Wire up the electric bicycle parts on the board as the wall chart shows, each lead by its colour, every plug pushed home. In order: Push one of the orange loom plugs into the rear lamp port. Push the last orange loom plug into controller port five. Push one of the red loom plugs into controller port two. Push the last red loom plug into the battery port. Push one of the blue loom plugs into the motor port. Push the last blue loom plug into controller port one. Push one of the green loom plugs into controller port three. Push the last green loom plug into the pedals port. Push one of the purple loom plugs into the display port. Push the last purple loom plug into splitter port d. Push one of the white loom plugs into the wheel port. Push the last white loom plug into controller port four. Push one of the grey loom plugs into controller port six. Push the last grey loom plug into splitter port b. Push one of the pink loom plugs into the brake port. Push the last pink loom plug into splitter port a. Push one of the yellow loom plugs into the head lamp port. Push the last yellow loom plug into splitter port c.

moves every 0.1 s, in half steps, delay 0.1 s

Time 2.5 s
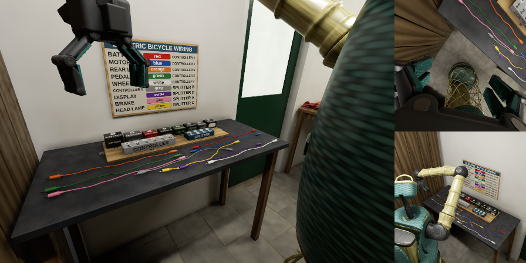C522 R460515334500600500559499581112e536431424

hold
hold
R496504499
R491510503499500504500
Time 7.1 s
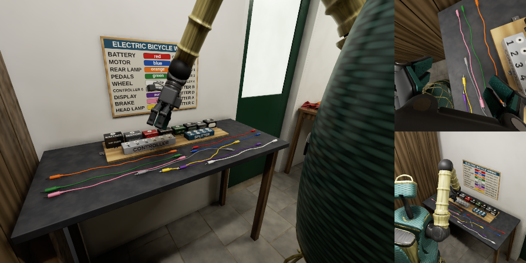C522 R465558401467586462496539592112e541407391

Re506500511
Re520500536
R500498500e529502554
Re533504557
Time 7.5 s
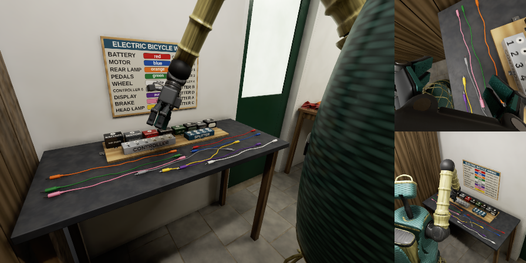C522 R465558401467586462496539592112e543407395

Re531508554
Re529508552
R498498500e526508549
Re526510547
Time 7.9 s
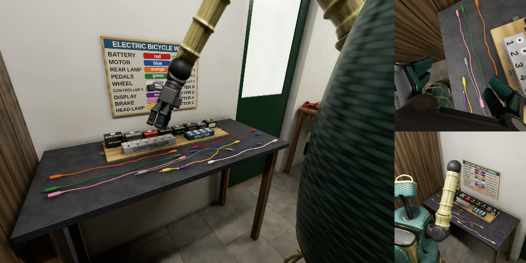C522 R465558401467586462496539592112e550409409

Re524512545
Re523512541
R500498500e523512541
Re524514539
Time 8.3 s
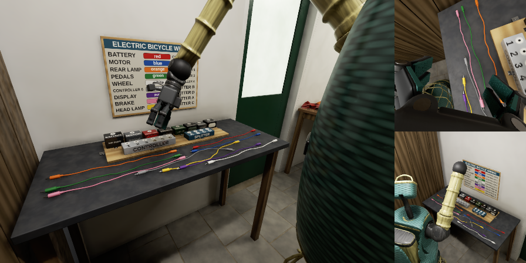C522 R465558401467586462496539592112e554411416

R500500502500500500460e517512529
R505502509503496492460e492498490
R507504519509492483460e463486447
R508506526515488474467e440482416
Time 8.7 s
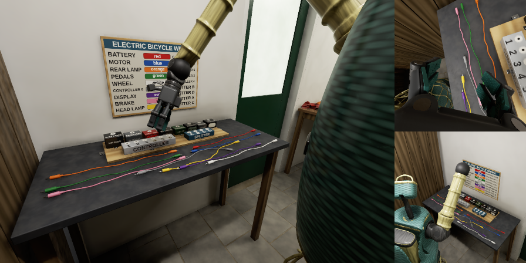C522 R466558403471588463496538593075e556412420

R507506530515486470500e430488402
R509506532516484468500e426498402
R510508532518484467500e425508407
R509508532518484467500e428516416
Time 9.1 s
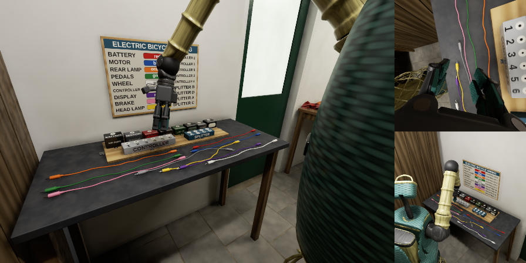C522 R468560410497596473493527596056e540411398

R507508532518486467500
R507508530518486467500
R507508530518484469500e444534451
R507510530516484468500e456536484
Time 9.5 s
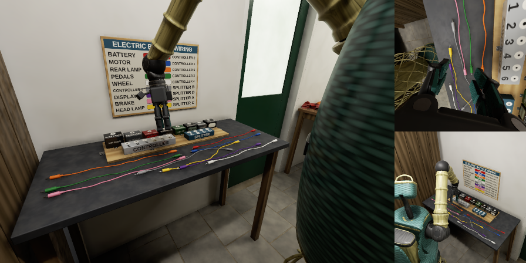C522 R470561416520597484488518598056e529415386

R509510532516484468500e463538504
R507512530518484467500e467540512
R505512527518486467500e469542517
R505512527518486469500e468546521
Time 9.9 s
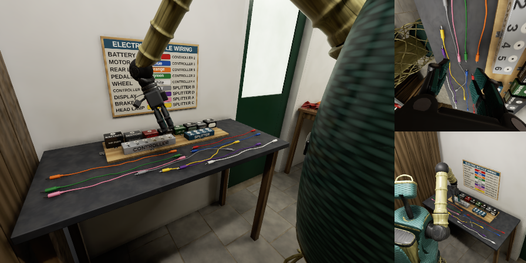C522 R471563423543590499480510598056e521422386

R505514527516484468500e469548523
R506518525516484468500e469554525
R504520525518486469500e463556514
R504522523518484469500e461560511
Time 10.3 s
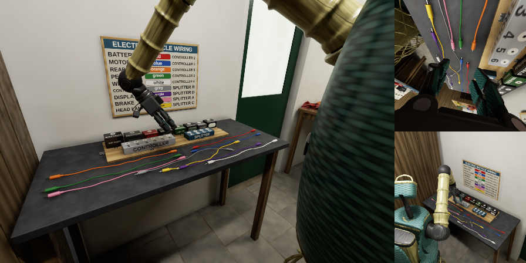C522 R472566429562577515472505596056e515432391

R502522521516484468500e466564520
R503526519516484468500e466568518
R503528519516484468500e465572514
R503532515518484467500e464574506
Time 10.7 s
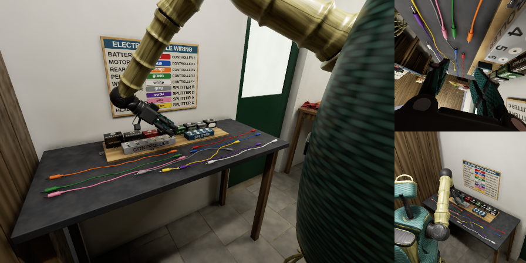C522 R472571433575559531462501592056e508445395

R500536510518486469500e459578491
R499542506513488474500e464576496
R500546502510490479500e474572508
R502540502506494487500e486554512
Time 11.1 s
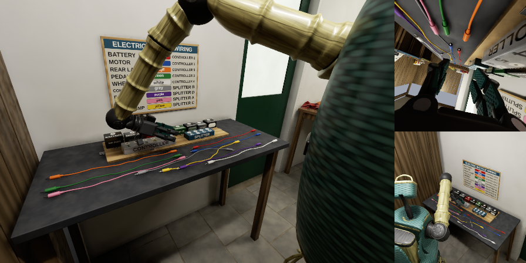C522 R472579435582538543453500588056e500461395

R502530500e491534506
R500512500
R502504498
hold
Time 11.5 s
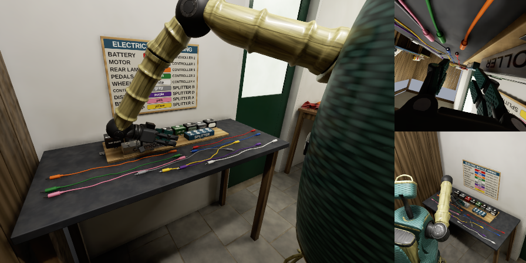C522 R472584436582534545452500588056e498469397

R500500500
hold
hold
hold
R499512492500500500462
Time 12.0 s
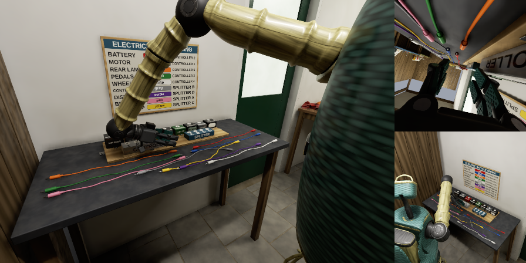C522 R472584436582534545452500588056e498469397

R499526486
R497532483
R497530485502502500500
R500528490
